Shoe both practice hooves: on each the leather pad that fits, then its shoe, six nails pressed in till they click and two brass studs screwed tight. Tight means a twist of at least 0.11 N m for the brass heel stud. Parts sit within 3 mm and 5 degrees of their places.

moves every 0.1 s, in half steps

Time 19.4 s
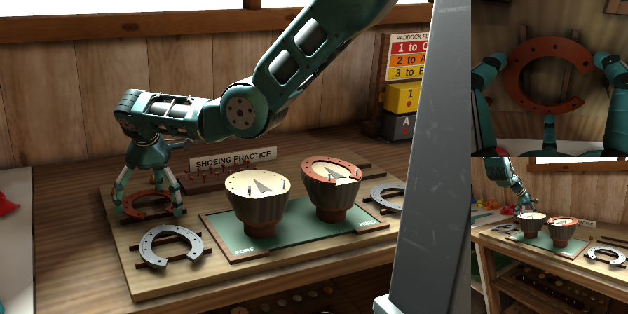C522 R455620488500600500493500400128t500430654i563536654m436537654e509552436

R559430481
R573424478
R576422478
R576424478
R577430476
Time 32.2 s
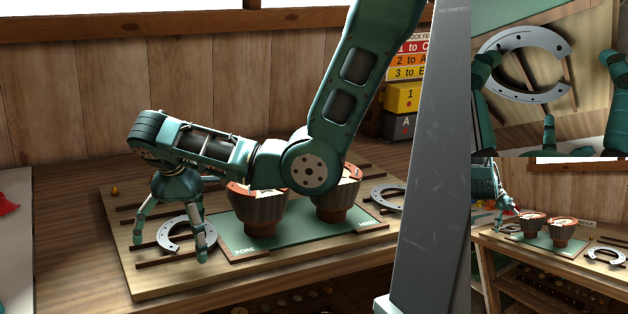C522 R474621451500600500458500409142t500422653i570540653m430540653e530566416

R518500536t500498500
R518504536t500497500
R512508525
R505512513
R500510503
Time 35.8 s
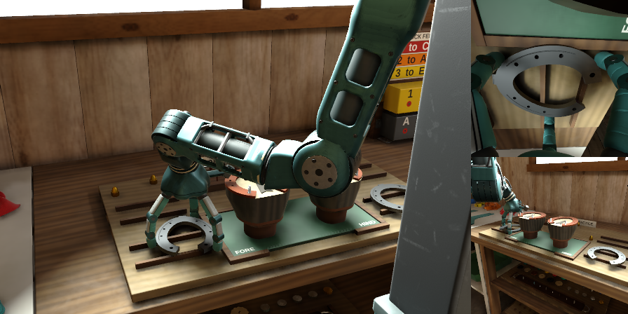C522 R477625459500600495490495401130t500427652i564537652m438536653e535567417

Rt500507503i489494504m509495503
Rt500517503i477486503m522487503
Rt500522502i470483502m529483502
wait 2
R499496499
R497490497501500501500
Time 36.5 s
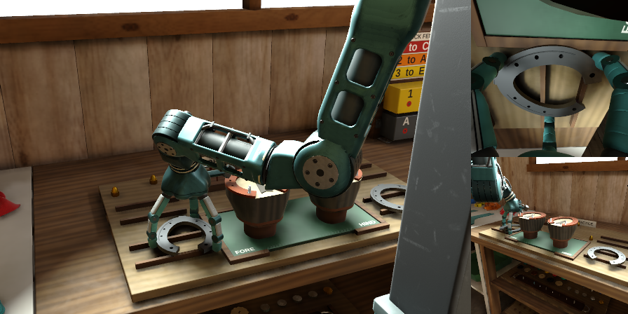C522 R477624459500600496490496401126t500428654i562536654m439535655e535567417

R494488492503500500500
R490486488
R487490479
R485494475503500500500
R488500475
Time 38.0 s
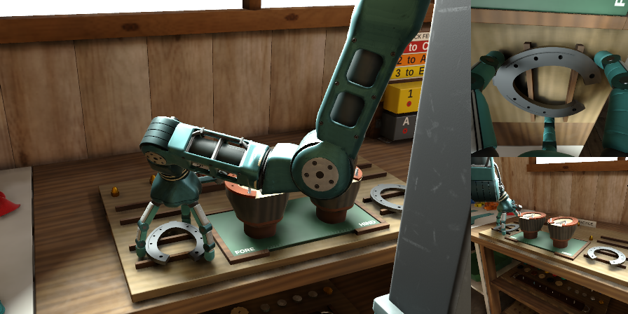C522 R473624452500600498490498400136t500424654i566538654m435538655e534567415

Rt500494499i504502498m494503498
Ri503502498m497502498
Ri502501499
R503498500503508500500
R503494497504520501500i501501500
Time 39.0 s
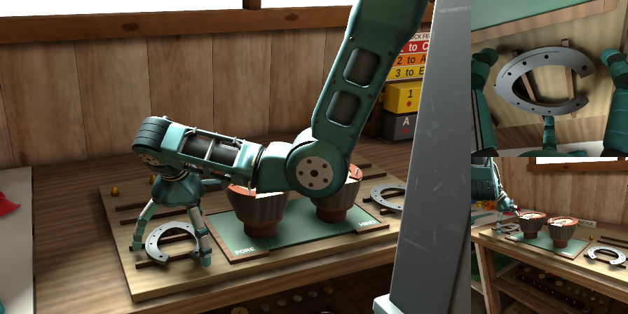C522 R474624451499600500464500407148t500418653i571541652m428541653e531566416

hold
R500498500500500500500
hold
Rt500503500i498499500m502499500
R499500499501498499500t500509500i493496500m507496500
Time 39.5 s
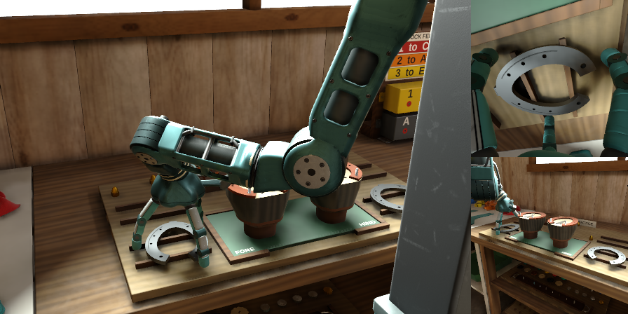C522 R474624451499600500462500407147t500418653i571541653m429541653e530566416

R497500500501496499500t500512500i490494500m509495500
R497500500t500510500i490494500m509495500
Rt500506500i496498500m507496500
Rt500495500i499500500m499500500
Rt500504502i488493502m511494502
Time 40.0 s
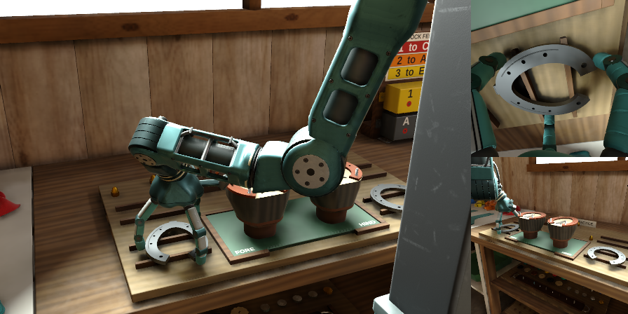C522 R473624451500600500464500407129t500427653i562536652m437536653e530566416

Rt500515503i475486502m523486502
Rt500523502i467481499m532481500
R501496501
R504476501t500520501m532482500
R510450504i469482499
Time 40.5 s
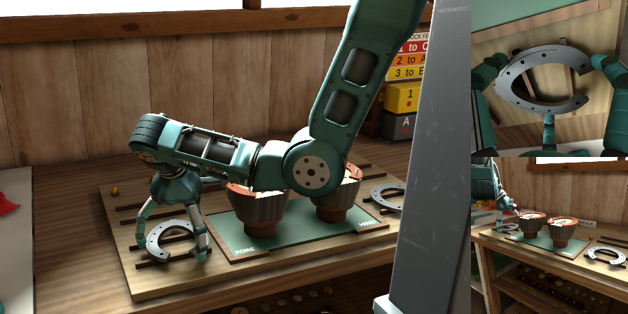C522 R474621451500600500464500407124t500430654i560534653m439535653e530566416

R522420509500498500500
R536400514
R547390520500496500500
R555394524500494500500
R570416530500490500500
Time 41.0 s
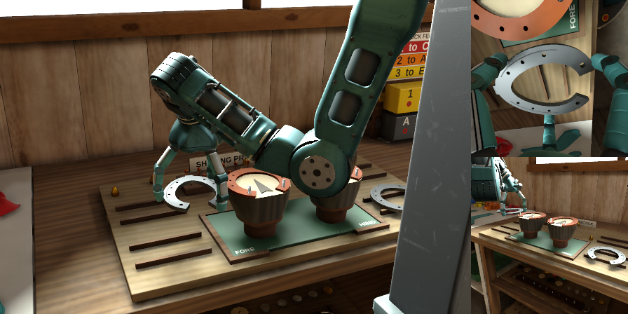C522 R483599455500600500467500406123t500430654i560534653m439535653e533567416

R586438537500490500500
R599466543
R605486546
R609498547
R609500547501496499500i468483499m533482499
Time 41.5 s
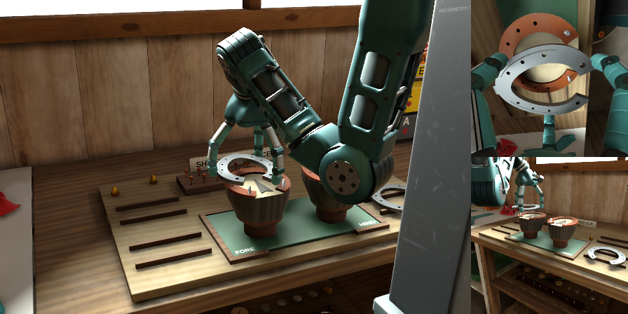C522 R510591467500600499471499404123t500430654i560534653m439535653e546569415

R609500547501494499500i468483499
R608500546501494499500i468484499
R608498546503494500500i468484499
R608498546503494500500i468484499
R605498546501494499500i468484499
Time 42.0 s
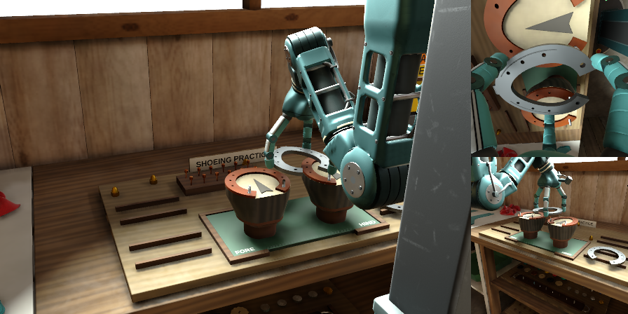C522 R538591479500600500477500403123t500430654i560534653m439535653e553570410

R598500542501494499500i468484499
R576498536i468484499
R555498524503496500500i468484499
R527496512i468484499
R509498503i468484499
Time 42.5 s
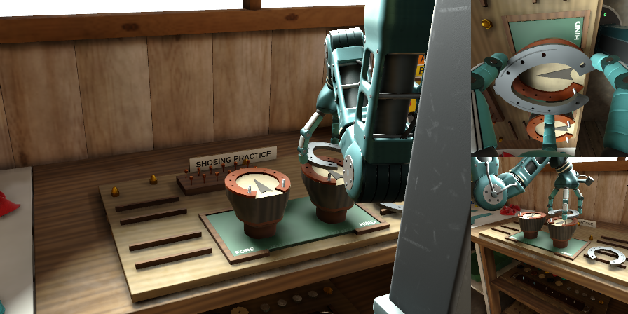C522 R553591485500600500480500402123t500430654i560534653m439535653e553570413

Ri468484499
Ri468484499
Ri468485499
R500502497i468485499
R501506496500502500500i467485499m533482500
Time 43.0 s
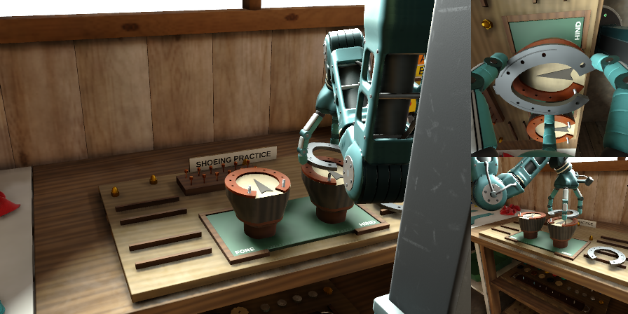C522 R553592485500600501480501402123t500430654i560534653m439535653e553570412

R501510496i467485499m533482500
R500510497i467485499
R499508499i467485499
R499508501i467485499
R500510500i467485499
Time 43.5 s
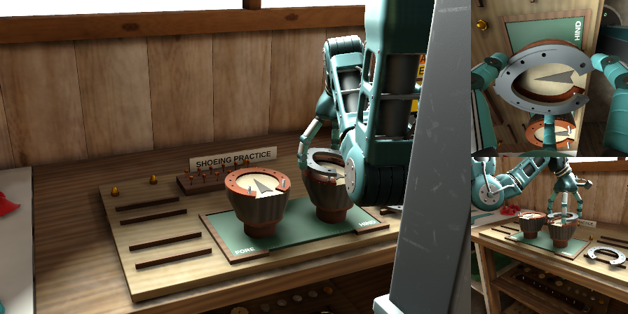C522 R553595485500600500479500402123t500430654i560534653m439535653e553570410

R500510500i467485499m533482499
R500510500i467485499m533482499
R500508500i467486499m533482500
R499510499t499519501i467486499m533482500
Ri467486499m533482500
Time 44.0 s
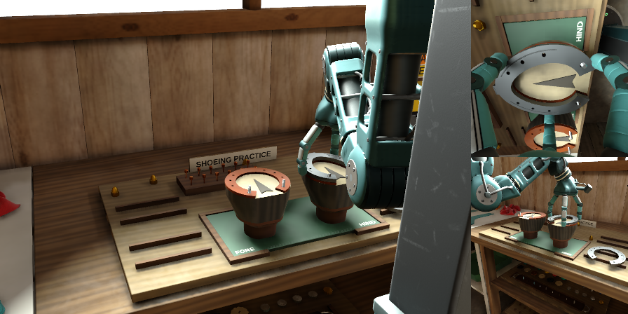C522 R553598485500600501479501402123t500430654i560534653m439535653e553570409

Rt499519501i467486499m533482499
R500498500t499519501i467486499m533482499
Rt499519501i467486499m533482499
Rt499519501i467486499m533482500
Rt499519501i467486499m533482500
Rt499519501i467486499m533482499
Rt499519501i466486499m534482499
R500500500t500511501i480492501m520489501
Rt500502501i497499501m503498501
Rt500499500i501500500m499500500
Rt500499500i501501500m499501500
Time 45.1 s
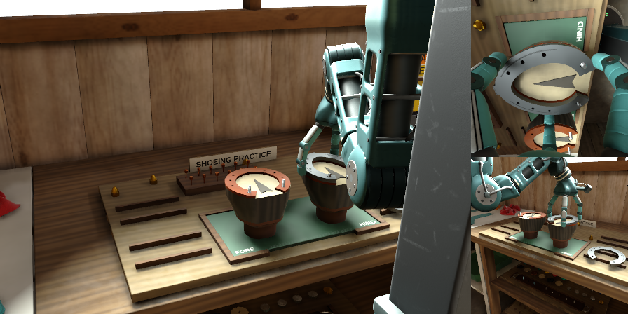C522 R553598485500600501479501402128t500427654i562536653m437537653e553570408

Rt500499500i501501500m499501500
Rt500498500i502501500m498501500
Rt500492499i507504500m493504500
Rt500492499i508504500m493504500
Rm496502500
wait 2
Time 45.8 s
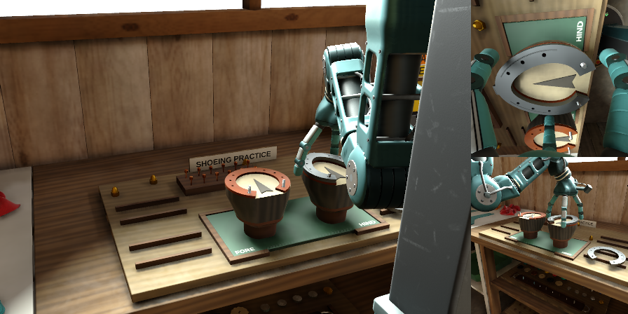C522 R553598485500600501479501402146t500418653i570541653m430541653e553570409

hold
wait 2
R500494500t500497500i503502500m497501500
R500490500
R500484500
R499478501
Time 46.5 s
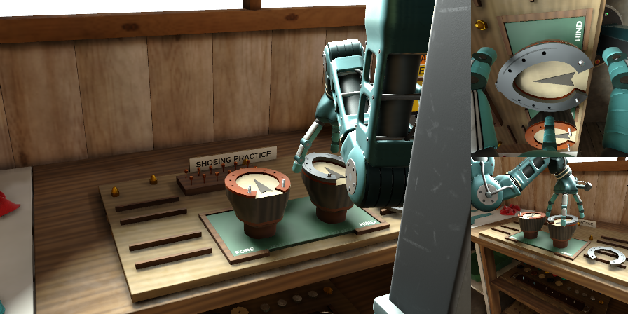C522 R553595485500600501479501402148t500415653i574542653m427542653e553570409

R495460509500508500500
R494446519501520501500
R498448534503542506500
R507462545505562513500
R516476556508582521500
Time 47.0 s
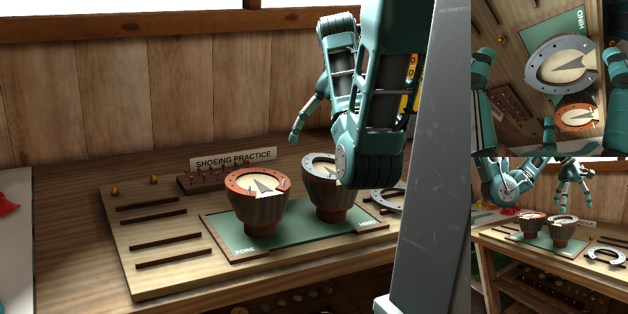C522 R553584492495600504448501415148t500415653i574542653m427542653e552569422

R524484566512596525500
R529492571515604528500
R532498574517604529500
R537506575518600528500
R538512574519596529500
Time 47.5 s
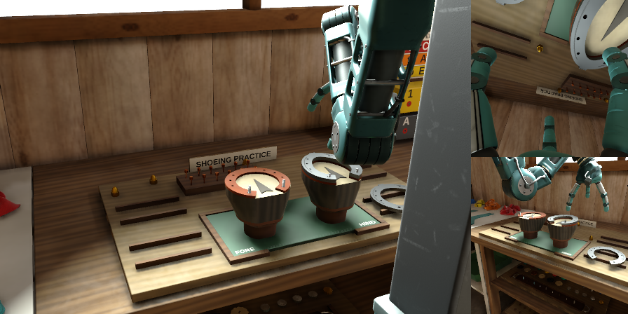C522 R561584511484594529402487487148t500415653i574542653m427542653e553565437

R541522571518592531500
R542530564518588531500
R543540557515584531500
R541548550514584532500
R543552542512584534500
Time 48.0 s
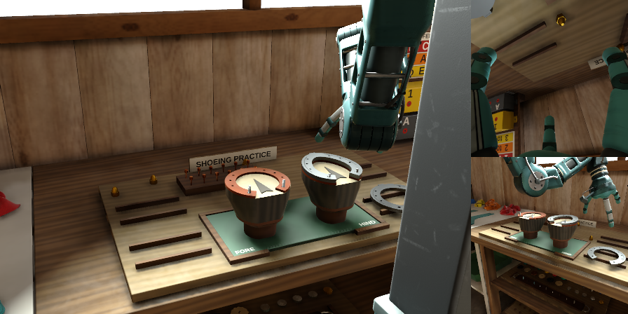C522 R571593527490585552426459553148t500415653i574542653m427542653e557562445

R542550534510586536500
R540546524508586541500
R539540517507588545500
R538534506504592548500
R537526499499594551500
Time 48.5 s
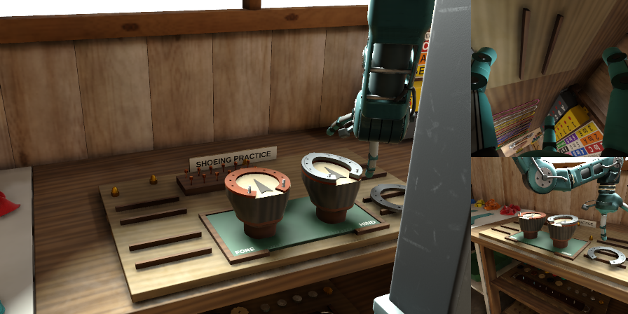C522 R582604532503580560503440580148t500415653i574542653m427542653e563559449

R534522488493594551500
R530522479489592550500
R527522468485592546500
R525520458479592543500
R522518450474590539500
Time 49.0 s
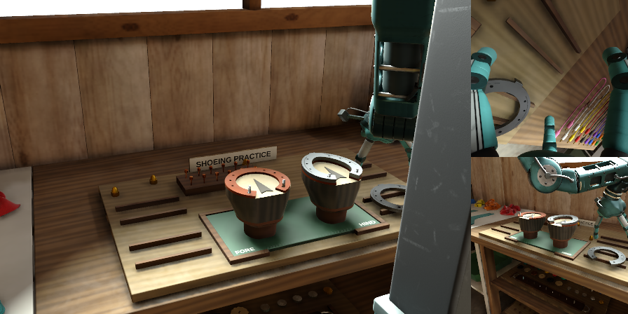C522 R589610524511590542581468549148t500415653i574542653m427542653e570558449

R521516446473590535500
R519514444471592531500
R518510443473592526500
R516506444474592525500
R514504447477592522500
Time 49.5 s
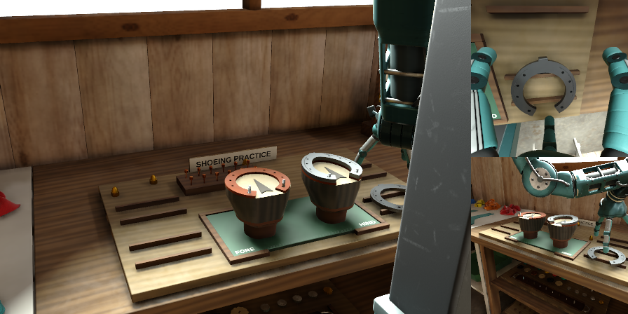C522 R594613509507599511597495476148t500415653i574542653m427542653e573560443

R513502454481582518500
R511502459486568515500
R510500466492550509500
R508500474496534504500
R505500486
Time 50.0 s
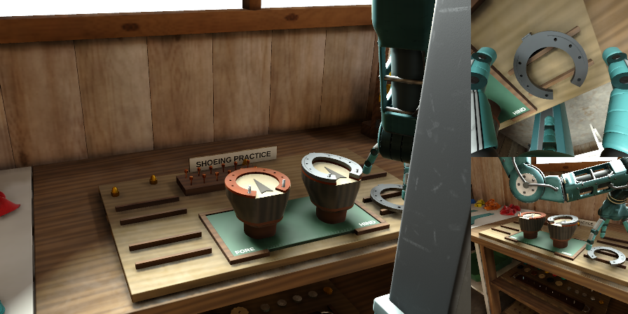C522 R596613500500600500575500434148t500415653i574542653m427542653e572563436

R501500496500504500500
R500500500
hold
R500502500t500503500i497498500m503498500
R500514500t500506501i492496502m507496502
R500528500t500502500i498499500m501499500
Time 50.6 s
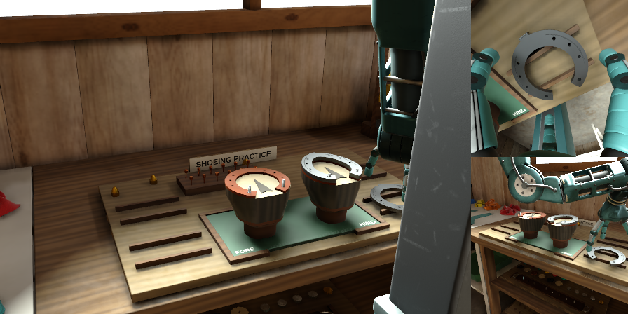C522 R597615500500600500575500433143t500419653i569540654m431540654e572564435

R500538500500502500500t500505501i493496502m507496502
R500540500t500512503i485491504m515491504
R500536500t500502499i499499498m501499498
R500528500t500504498i499499497m501500497
R499520499t500503498i506503498m495503498
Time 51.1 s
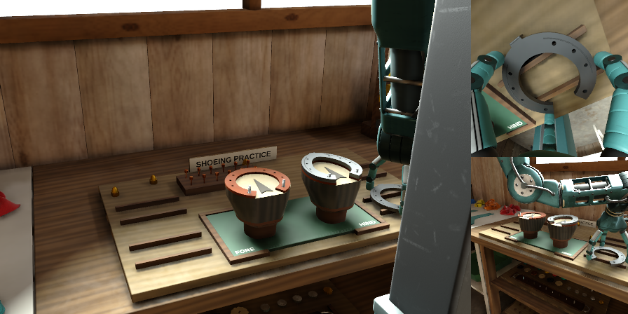C522 R597623500500600499574500433132t500426653i564537653m436537653e572564435

Rt500502501i496498502m504497502
R500502500t500502502i494496503m506497503
Rt500508501i487493501m512493501
Rt500510501i488493501m512493501
Rt500510500i487493501m513493501
R500496500t500511501i486492502m514492502
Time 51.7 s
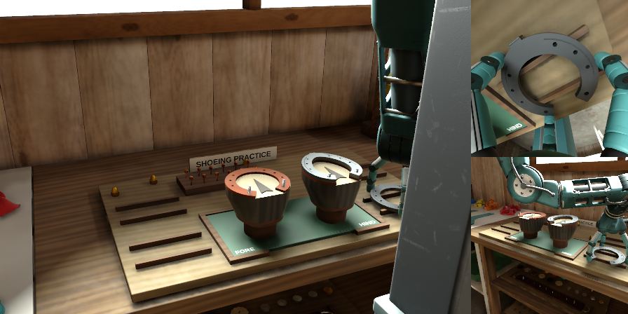C522 R597624500500600500574500433129t500428653i563536654m437536653e572564434

R496476499t500511501i485491502m515491502
R491454497t500512501i483490502m517490502
R477428492t500514501i482489502m518489502
R463412487i481488502m519488502
R453400483t500515501i479487501m521487501
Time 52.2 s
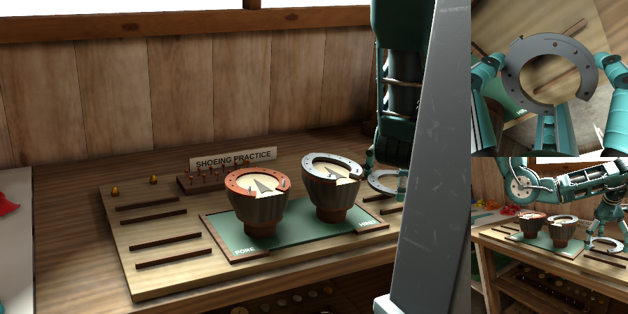C522 R592611498500600500574500433128t500429653i563536654m437536654e569565432

R448400482t500516501i478487501m522486501
R438412478t500518501i477486501m523486501
R428430474t500519501i475485501m525485501
R414454469t500520501i474484501m526484501
R404476465t500521501i473483501m527483501
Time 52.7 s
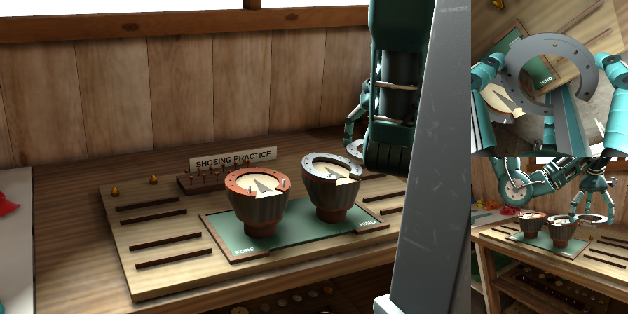C522 R575592493500600500574500433127t500429653i563536653m437536653e563567429

R398490462t500522501i471483501m529482501
R395494463t500523501i470482501m530482501
R395498463t500524501i469481500m531481500
R397498464
R397498464
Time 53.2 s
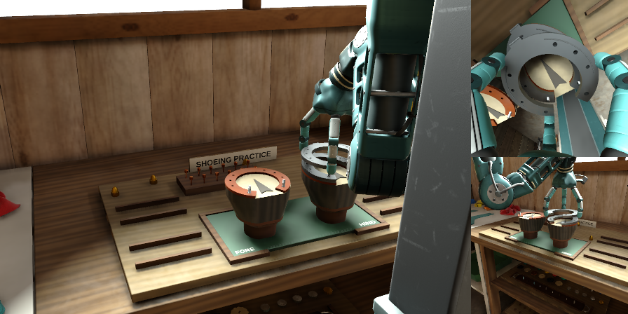C522 R549591483501600500574499433127t500429653i562536653m438536653e555569417

R397498464i469481500m531481500
R397500464i469481500m531480500
R398500462i469481500m531480500
R403500464i469481500m531480500
R410500468i469480500m531480500
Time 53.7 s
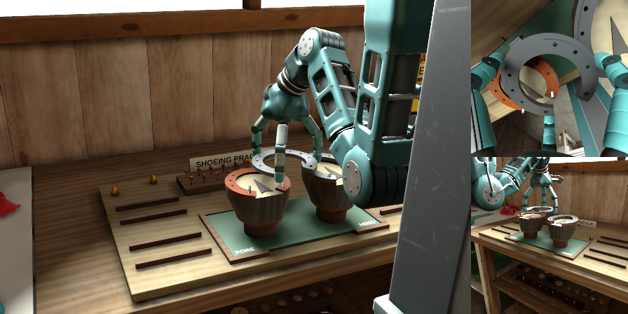C522 R525591474501600500574499433127t500429653i562536653m438536653e553570410

R430498476i469480500m531480500
R450498483i469480500m531480500
R474498492i469480500m531480500
Ri469480500m531480500
Ri469480500m531480500
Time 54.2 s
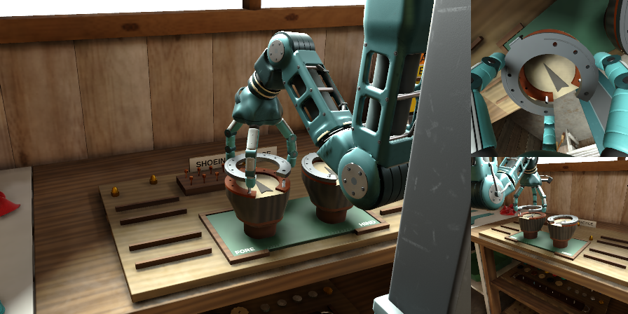C522 R511591470500600500574499433127t500429653i562536653m438536653e552570410

Ri469480500m531480500
Ri469480500m531480500
Ri469480500m531480500
R501500499i469480500m531480500
R501504499500498500500i469480500m531480500
R500508500i469480500m531480500
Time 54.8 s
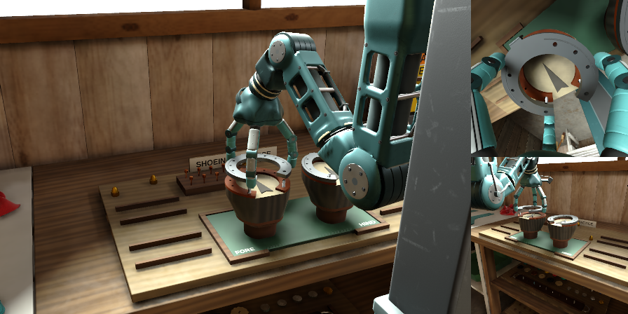C522 R512592470500600499574500433127t500429653i562536653m438536653e553570410

R501510501i469480500m531480500
R501510501i469480500m531479500
R501510499i469480500m531479500
R500510497i469480500m531479500
R501510499i469480500m531479500
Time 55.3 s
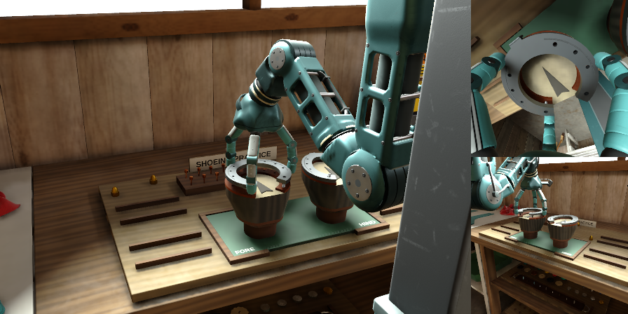C522 R512595470500600499575499434127t500429653i562536653m438536653e554570408

R500508500i469479500m531479500
R500508500i469479500m531479500
R500510500i469479500m531479500
R500510500i469479500m531479500
R500506500i469479500m531479500
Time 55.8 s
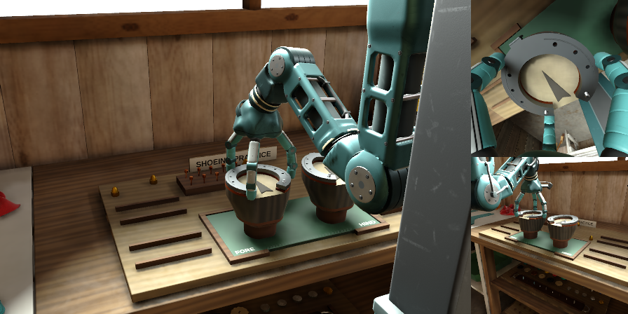C522 R512598470500600500575500434127t500429653i562536653m438536653e554570407

Ri469479500m531479500
R500498500500500500500i469479500m530479500
Ri469479500m530479500
R500498500i469479500m530479500
Ri469479500m530479500
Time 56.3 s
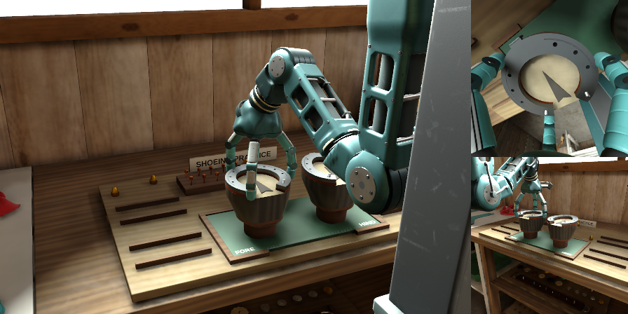C522 R512598470500600500575500434127t500429653i562536653m438536653e554570407

Ri469479500m530479500
Ri469479500m530478500
R500500500t500515501i480486502m520486502
Rt500504500i495497501m505497501
R501500499t500499500i501500500m499500500
Rt500499500i501501500m499501500
Rt500498500i501501500m499501500
Rt500498500i502501500m498501500
Rt500492500i506504500m494504500
Rt500491500i507504500m493504500
Rt500494500
